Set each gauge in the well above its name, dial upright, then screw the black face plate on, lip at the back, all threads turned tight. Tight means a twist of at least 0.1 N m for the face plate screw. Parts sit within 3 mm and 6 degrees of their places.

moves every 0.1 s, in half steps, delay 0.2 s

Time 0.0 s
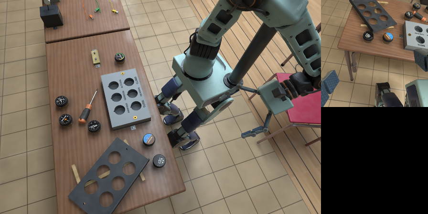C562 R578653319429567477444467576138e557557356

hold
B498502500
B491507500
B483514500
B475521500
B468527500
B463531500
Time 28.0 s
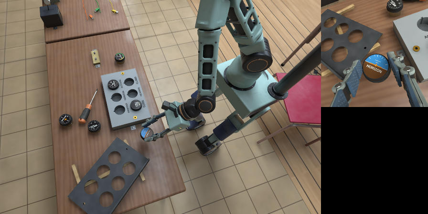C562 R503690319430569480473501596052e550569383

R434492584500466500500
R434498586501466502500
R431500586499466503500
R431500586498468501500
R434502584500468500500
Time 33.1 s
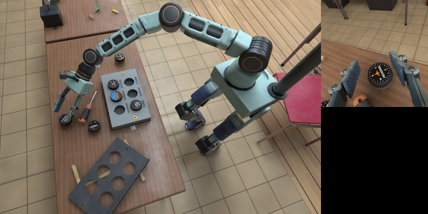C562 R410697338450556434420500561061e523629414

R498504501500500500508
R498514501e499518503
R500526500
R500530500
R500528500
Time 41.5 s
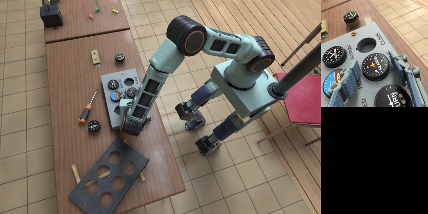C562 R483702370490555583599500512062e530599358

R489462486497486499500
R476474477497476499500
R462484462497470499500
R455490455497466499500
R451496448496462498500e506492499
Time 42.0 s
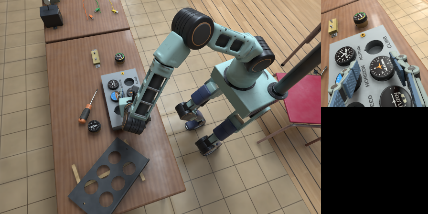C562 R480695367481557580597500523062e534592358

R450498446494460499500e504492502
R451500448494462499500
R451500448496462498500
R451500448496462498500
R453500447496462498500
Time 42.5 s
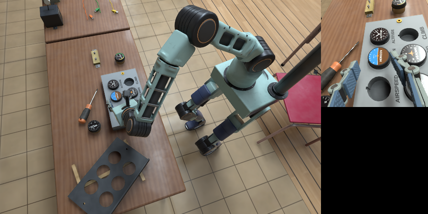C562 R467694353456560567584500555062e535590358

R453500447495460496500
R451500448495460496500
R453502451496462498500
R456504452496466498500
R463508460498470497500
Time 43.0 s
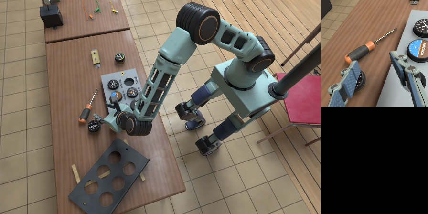C562 R453694338438564545559500581062e536589359

R473510472499476498500
R482512483497482499500
R489514490499488498500
R495510496499494498500
hold
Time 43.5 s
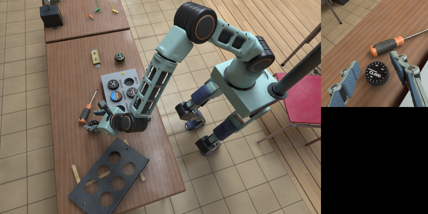C562 R444696329430566527536500593062e534590361

hold
hold
R500514500500500500508
R500526500
R499530498
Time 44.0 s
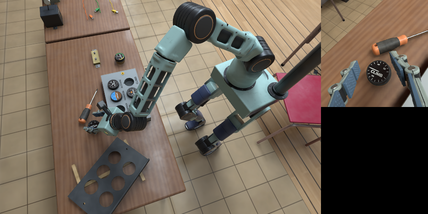C562 R444697328430567525534500594062e534590361

R502526499
R502524499e489518502
R500520500
R498512501
hold
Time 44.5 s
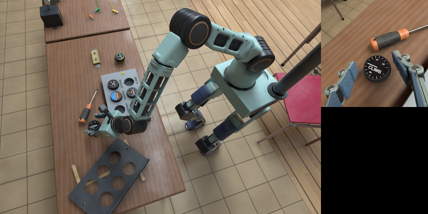C562 R444704328430567525534500594070e531595360

hold
hold
R501500502501500502460
R501500502501500502460
R502502499500500500460
R500500500499500498460
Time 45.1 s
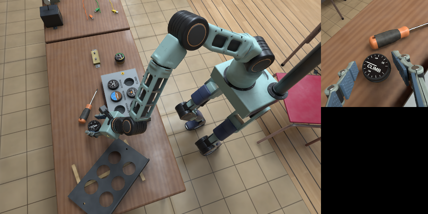C562 R444706328430567525534500594067e531596360

R500500500500500500490
R500502500500500500490
R500502500500500500490
hold
hold
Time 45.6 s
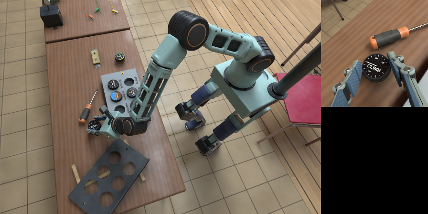C562 R444706328430566525534500594052e531596360

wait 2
R500484500500496500500
R500464500500492500500
R498448501500484500500
R503448505500478500500
R510446524500472500500
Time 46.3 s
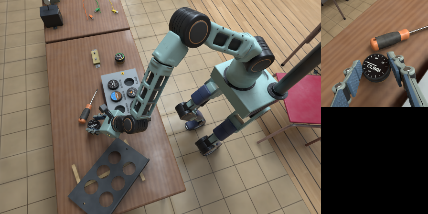C562 R444702328429566523531500595052e532593361

R521448541500466500500
R529458557500464500500
R533472564500464500500
R535486568500464500500
R536492569500464500500
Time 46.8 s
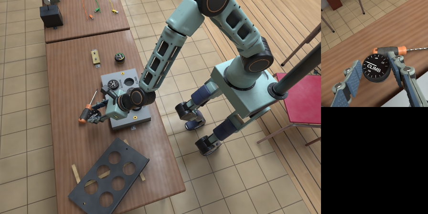C562 R448688336425566502503500600052e543576376

R539496570500464500500
R538500568500464500500
R536500569500462500500
R535500570500462500500
R535500570500462500500
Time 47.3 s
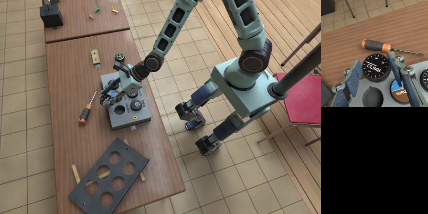C562 R458686355429566477469500595052e552571405

R535498570498464501500
R533498571498464501500
R533500571499462503500
R532504570499464503500
R531508565498468501500
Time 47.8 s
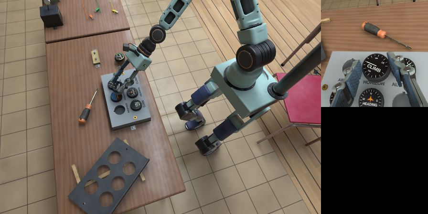C562 R469686375442567454438500579052e568584442

R526512550498474501500
R518516533500480500500
R510518520500486500500
R505518511500488500500
R503512505
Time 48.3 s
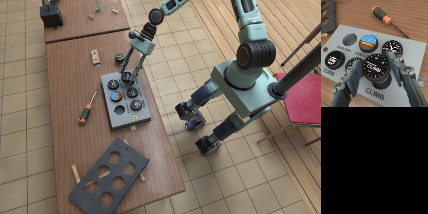C562 R477689390456566440419499559052e581604461

hold
hold
R500500500
hold
R500506500
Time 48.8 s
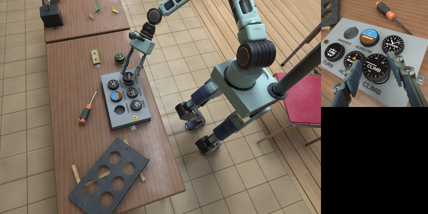C562 R477692392459566437416499554052e581607463

R500510500
R498514501
R500514500
R500520500
R500524500
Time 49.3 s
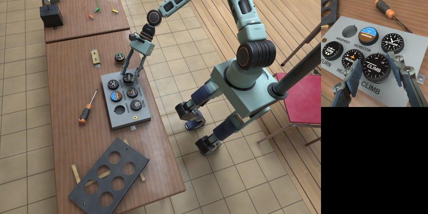C562 R477694392459566437416499554052e580609463

R500526500
R500526500
R500516500
hold
hold
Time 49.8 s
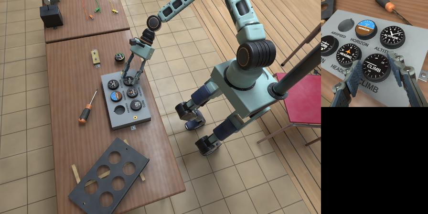C562 R477701392459566437416499554052e579613464

R500504500500500500510
R500504500500500500509
hold
hold
hold
hold
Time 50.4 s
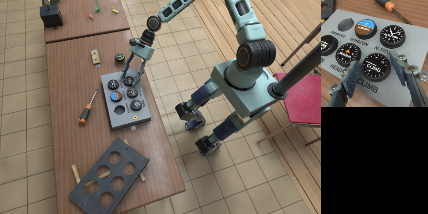C562 R477701392459566437416499554062e578613464

R499480503500502500500
R497462507500506500500e515478498
R492462524498512501500
R484472543497518502500
R474482568495524503500
R468492581495528503500
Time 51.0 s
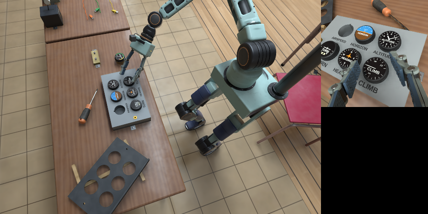C562 R476695394456566439419499558061e581610464

R465498591496532505500
R466500592496534505500
R468502588496532505500e521518511
R469506583497530507500e516522511
R475508565497524507500
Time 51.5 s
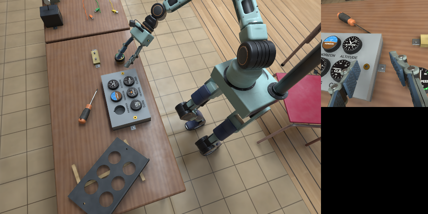C562 R468692416439562451437500578061e588610466

R482512547498518504500
R487518532499514503500
R493520519501510502500
R498514508500506500500
hold
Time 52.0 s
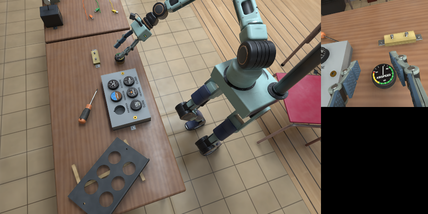C562 R462695432427557463455500589061e591615468

R500500500
hold
R500502500500500500508
R500514500
R500526500
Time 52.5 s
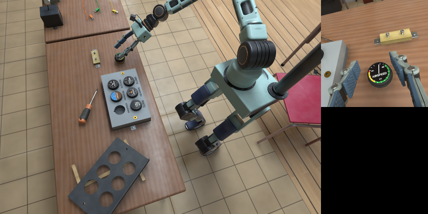C562 R461697434426557465457500590061e590615468

R498530501
R500526500
R501522502
R501520502
R498512501
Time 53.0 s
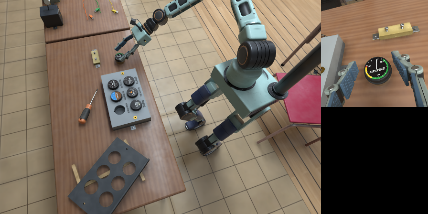C562 R461704434426557465457500590069e589620469

hold
hold
hold
R502500499500500500460
R502500499500500500460
R501500502500500500460
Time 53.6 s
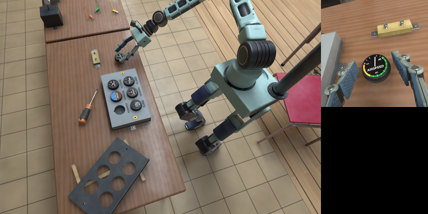C562 R461706434426557465457500590069e589622469

R499500503500500500460
R500500500500500500490
R500500500500500500490
R500500500500500500490
hold
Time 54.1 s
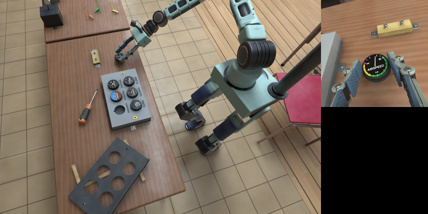C562 R461706434426557465457500590052e589622469

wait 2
R500480500
R499460498
R500444493502502499500
R503440482500504500500
R505442455500504500500
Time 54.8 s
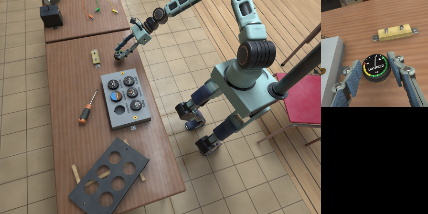C562 R461700434426558465458500591052e590619469

R508450429500504500500
R510466411500504500500
R513478400498504501500
R512490398498504501500
R512496398500504500500e451450453
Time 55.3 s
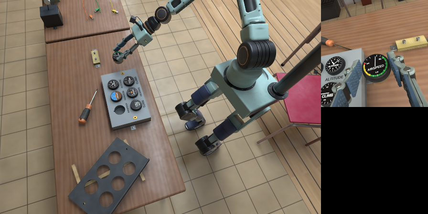C562 R463687417424558469462500592052e587600461

R512500398500504500500e444452445
R512500395500504500500
R512500398500504500500
R512498398499504498500
R512500398499504498500
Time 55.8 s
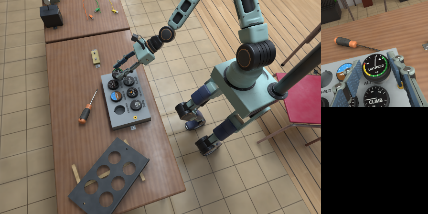C562 R467686388423557472466500594052e574587448

R512500398500504500500
R512504403500504500500
R511506413
R509510428500502500500
R505514447500502500500
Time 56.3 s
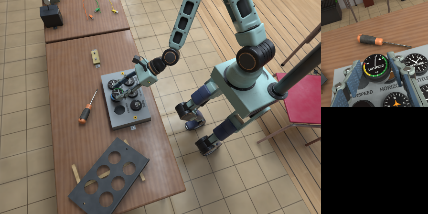C562 R470687361422557475470500595052e557581430

R504520465
R502522480498502501500
R500514493
hold
hold
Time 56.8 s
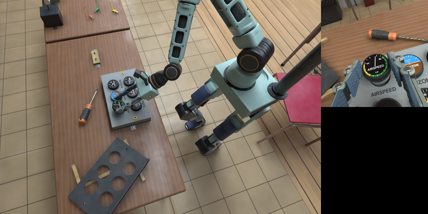C562 R471692350421557476472501596052e546585421

hold
hold
R502506499
R502512499
R500514500
R500514500
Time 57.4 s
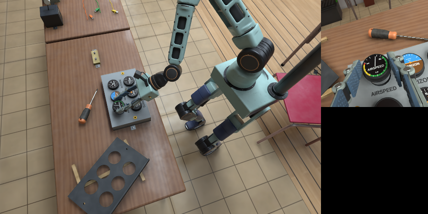C562 R471693350421557476472501596052e545587421

R500520500
R500524500
R502528499e482520495
R502524499e484518493
R500516500502500499500e490512499
